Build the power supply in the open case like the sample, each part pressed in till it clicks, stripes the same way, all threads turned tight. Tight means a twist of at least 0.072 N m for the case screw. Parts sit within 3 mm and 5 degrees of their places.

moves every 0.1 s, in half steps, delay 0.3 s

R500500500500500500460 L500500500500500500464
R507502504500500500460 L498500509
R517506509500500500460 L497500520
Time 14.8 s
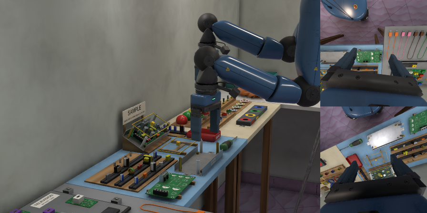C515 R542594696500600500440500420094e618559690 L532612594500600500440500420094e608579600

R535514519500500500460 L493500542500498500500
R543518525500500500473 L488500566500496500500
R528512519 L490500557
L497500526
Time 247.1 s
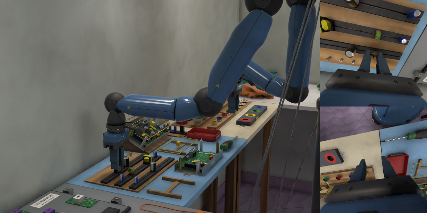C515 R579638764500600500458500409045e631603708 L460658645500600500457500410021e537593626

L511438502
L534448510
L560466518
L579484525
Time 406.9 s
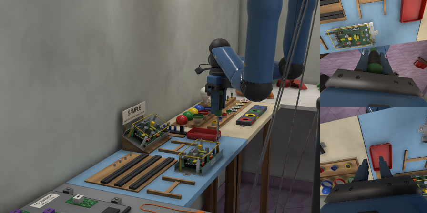C515 R558637755500600499458499409033e625580712 L554617695500600500569500572031e574580621

L500498502500396502500
L500500500500394500500
L498500500500394500500
L498498500500392500500
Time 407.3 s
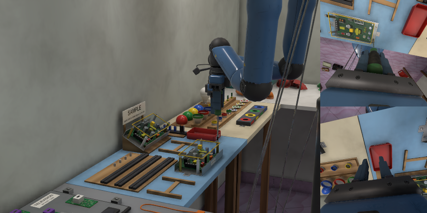C515 R558637755500600499458499409033e625580712 L554617696500600500531500595031e574580622

L498498500500392500500
L500500500500392500500
L500500498500392500500
L500500498500394500500
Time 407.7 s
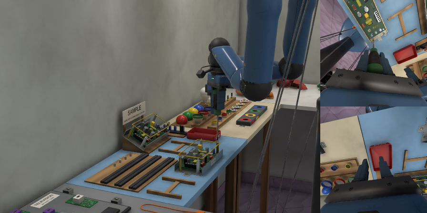C515 R558637755500600499458499409033e625580712 L553617696500600500451500587031e574580622

L500500498500392500500
L500498498500392500500
L500498498500392500500
L502500498500392500500
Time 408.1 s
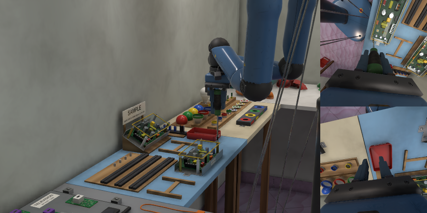C515 R558637755500600499458499409033e625580712 L553617696500600500403500523031e574580622

L502500500500392500500
L502498500500392500500
L500498500500394500500
L500500500500394500500
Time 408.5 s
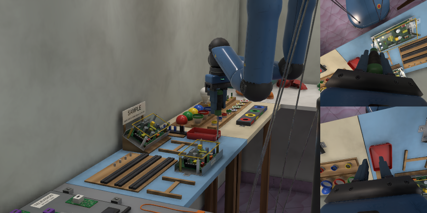C515 R558637755500600499458499409033e625580712 L553617695500600500417500444031e574580621

L502500500500392500500
L502498500500392500500
L502498500500392500500
L500500500500392500500
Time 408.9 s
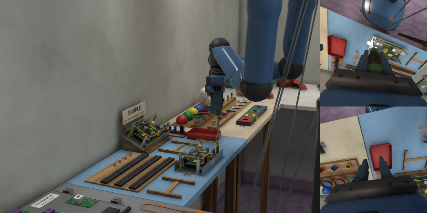C515 R558637755500600499458499409033e625580712 L553617695500600500485500401031e574580621

L500500500500392500500
L500500500500400500500
L500504500500438500500
L500506500500486500500
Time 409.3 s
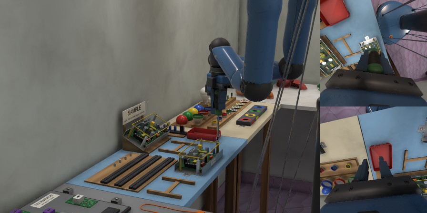C515 R558637755500600499458499409033e625580712 L553617695500600500563500423031e574580621

L500506498502544500500
L498506498502588500500
L498504500500606500500
L498504500500610500500
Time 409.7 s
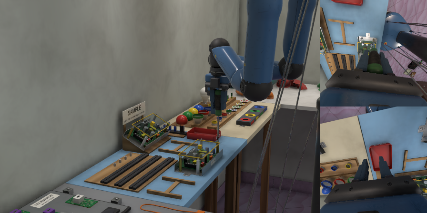C515 R558637755500600500458499409033e625580712 L554617695500600500584500446031e574580622

L498504500500610500500
L500504500500608502500
L500504500500610502500
L498504502500610500500
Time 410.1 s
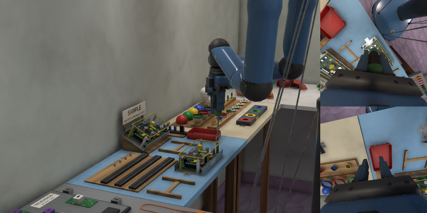C515 R558637755500600499458499409033e625580712 L553618695501600500520500402031e574580621

L498504500500610500500
L498504498502610500500
L498504500502610500500
L500504502500610502500
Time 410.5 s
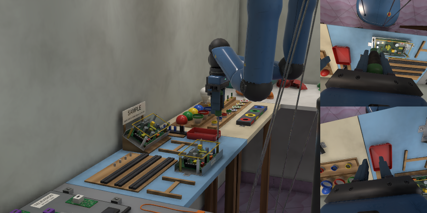C515 R558637755500600500458499409033e625580712 L553618696500600500442500419031e574580622

L500504502500610502500
L498504502500610500500
L498504502500610500500
L498504500502610500500
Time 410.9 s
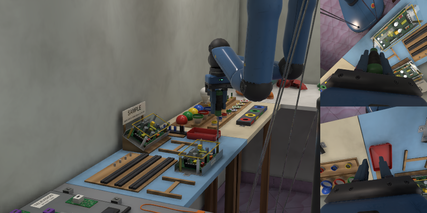C515 R558637755500600500458500409033e625580712 L553618696500600500401500488031e574580622

L502504500502610502500
L502504500502610502500
L500504500502610500500
L500504502500610500500
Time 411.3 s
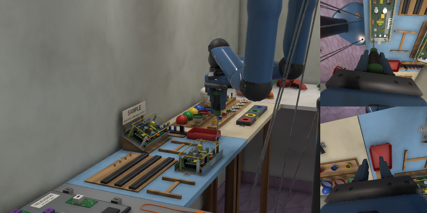C515 R558637755500600499458499409033e625580712 L553618696501600500424501565031e574580622

L500504502500610500500
L500504500502610500500
L500502500502610500500
L500502500502602500500
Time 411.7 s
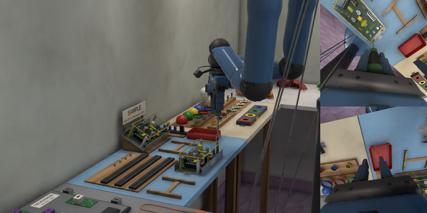C515 R558637755500600500458500409033e625580712 L554618696500600499497501600031e574580622

L500502498502564500500
hold
hold
hold
